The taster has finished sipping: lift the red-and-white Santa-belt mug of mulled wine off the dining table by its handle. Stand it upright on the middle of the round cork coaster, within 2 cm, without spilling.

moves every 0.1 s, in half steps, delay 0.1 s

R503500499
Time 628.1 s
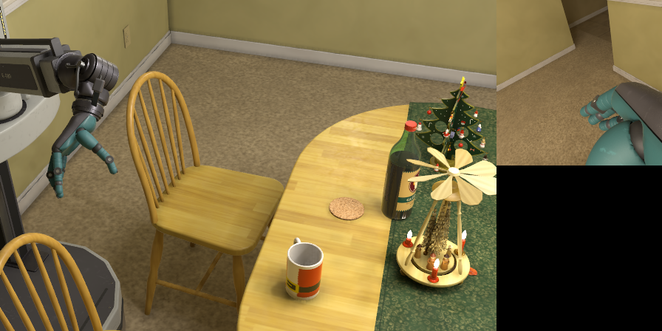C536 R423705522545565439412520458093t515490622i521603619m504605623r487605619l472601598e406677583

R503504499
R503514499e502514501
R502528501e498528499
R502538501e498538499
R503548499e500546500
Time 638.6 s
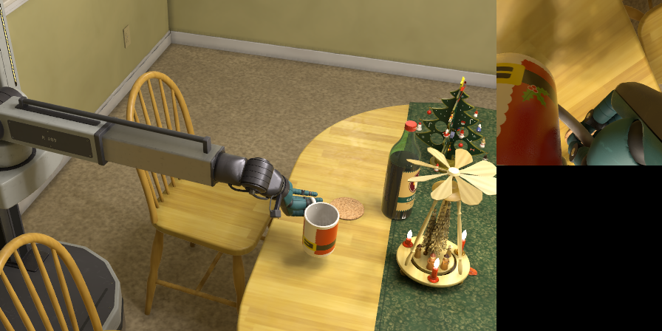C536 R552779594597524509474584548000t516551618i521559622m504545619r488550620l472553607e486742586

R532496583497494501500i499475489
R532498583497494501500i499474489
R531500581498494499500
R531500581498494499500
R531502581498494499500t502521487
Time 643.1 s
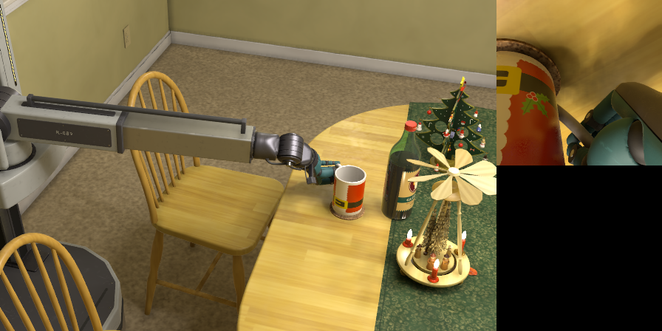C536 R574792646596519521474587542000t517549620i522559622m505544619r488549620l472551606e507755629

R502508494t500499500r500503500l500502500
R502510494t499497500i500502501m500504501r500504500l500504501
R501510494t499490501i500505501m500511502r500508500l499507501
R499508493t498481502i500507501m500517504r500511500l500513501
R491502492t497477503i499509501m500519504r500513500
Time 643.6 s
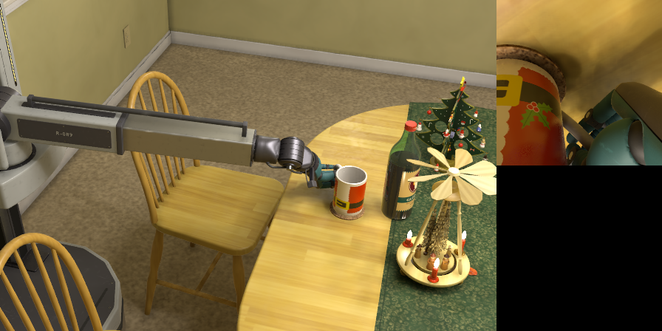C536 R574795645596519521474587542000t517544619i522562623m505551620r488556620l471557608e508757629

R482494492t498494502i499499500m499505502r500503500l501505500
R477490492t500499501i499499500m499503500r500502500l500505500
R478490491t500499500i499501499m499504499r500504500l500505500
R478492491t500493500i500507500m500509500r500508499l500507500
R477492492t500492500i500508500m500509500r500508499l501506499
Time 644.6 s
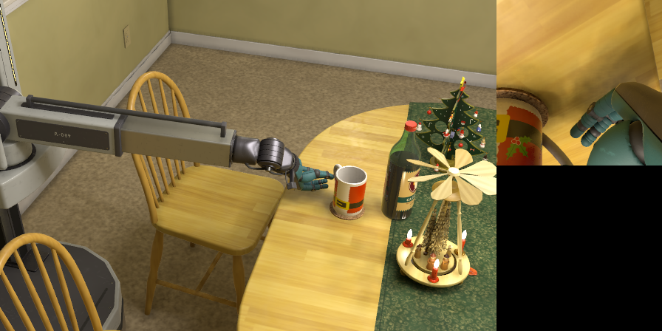C536 R559792640596518521474587542032t515524622i521571623m504571623r488571619l472574608e494755624

R445460481t500489500i500510500m500510500r500511500l500510498
R449446482t500489500i500510500m500510500r500510500l500508498
R460438483l500506499
R479444489
R491458496
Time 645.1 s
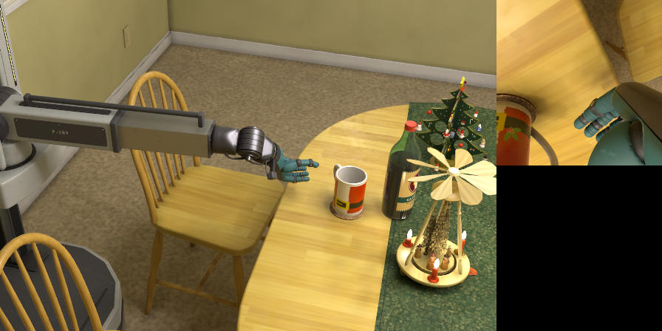C536 R546779635596518520474587542059t515511622i521584623m504585623r487585619l472586605e481745621

R496478498
hold
hold
hold
R501500498
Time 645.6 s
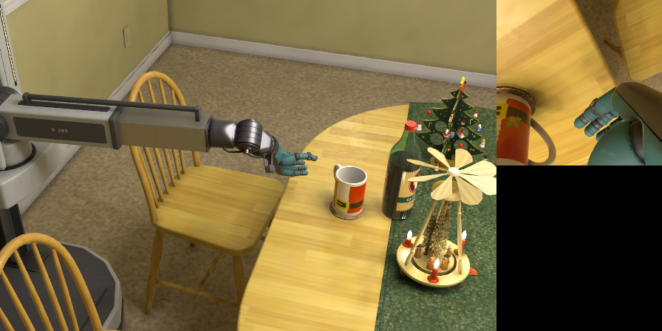C536 R546775635596518521474587542060t515510622i521585623m504585623r487586619l472586605e479740620

hold
R503502499
hold
hold
hold
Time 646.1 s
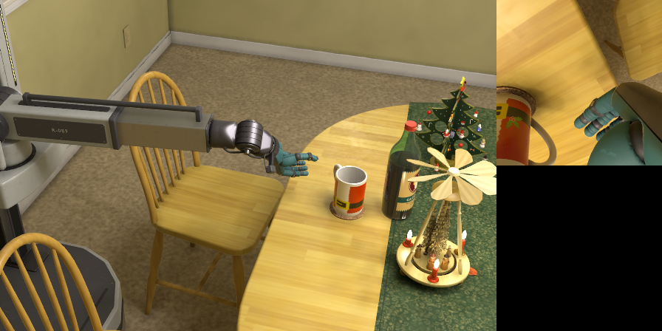C536 R546775635596518521474587542060t515510622i521585623m504585623r487586619l472586605e480740620

hold
hold
hold
hold
hold
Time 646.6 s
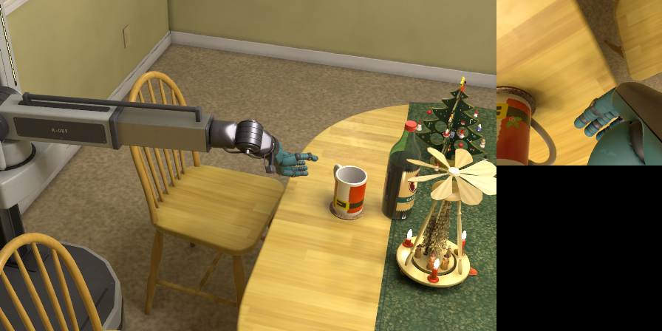C536 R546775635596518521474587542060t515510622i521585623m504585623r487586619l472586605e480740620

hold
hold
hold
hold
hold
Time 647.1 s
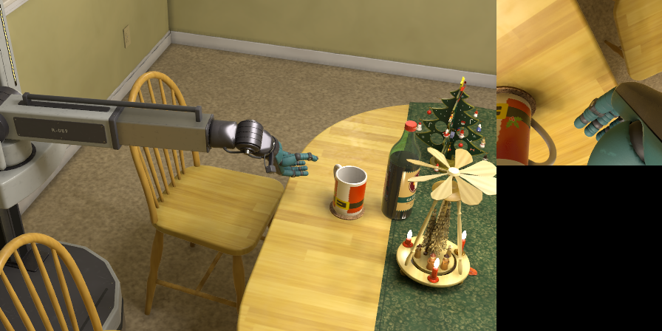C536 R546775635596518521474587542060t515510622i521585623m504585623r487586619l472586605e480740620

hold
hold
hold
hold
hold
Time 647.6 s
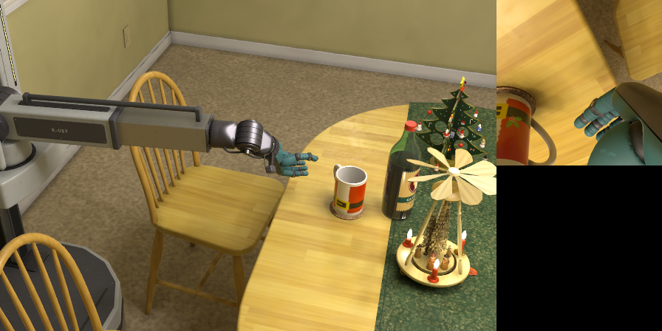C536 R546775635596518521474587542060t515510622i521585623m504585623r487586619l472586605e480740620

done
